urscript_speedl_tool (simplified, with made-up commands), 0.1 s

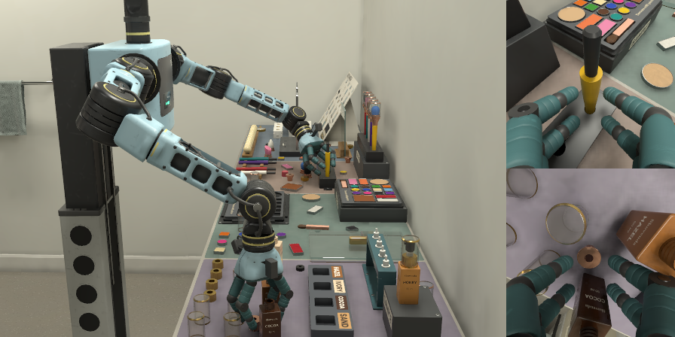R 3 566 1007, 1 100 -5, 86 2 51, 36, tips 19 -26 131, 19 27 131, -19 27 131, -19 -27 131. L 230 543 1931, 42 63 -65, -84 0 -55, 26, tips 19 21 131, 19 -21 131, -19 -20 130, -19 20 130. Base. Camera 1424, 0 27 96, 100 2 0

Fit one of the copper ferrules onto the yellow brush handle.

right: speedl(in_tool([-0.001, -0.002, 0.025, 0.00, 0.00, 0.00]), a=5)
right: rq_move(171)
right: set_thumb([0.000, 0.000, 0.000])
right: set_index([0.000, 0.000, 0.000])
right: set_middle([0.000, 0.000, 0.000])
right: set_ring([0.000, 0.000, 0.000])
left: speedl(in_tool([0.000, 0.000, 0.000, 0.00, 0.00, 0.00]), a=5)
left: rq_move(195)
left: set_thumb([0.000, 0.000, 0.000])
left: set_index([0.000, 0.000, 0.000])
left: set_middle([0.000, -0.016, 0.000])
left: set_ring([0.000, 0.000, 0.000])
set_base([0.000, 0.000, 0.00])
